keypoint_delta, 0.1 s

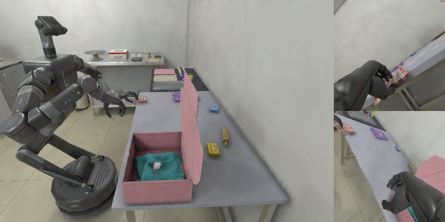R -279 448 828, 1 100 1, 84 -1 54, 39, tips 15 20 124, 21 73 125, 4 74 125, -12 74 121, -27 76 109. L -279 628 1413, 79 61 3, -61 79 -2, 20, tips 15 -29 124, 21 -65 125, 4 -64 125, -12 -63 121, -28 -65 110. Base. Camera 635, 0 46 89, 100 0 0

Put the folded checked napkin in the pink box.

R500500500504500502497500498t500500500i500500500m500500500r500501501 L500500500504495500496505500t500496500i500503500m500504500r500504500l501506500 B500500500
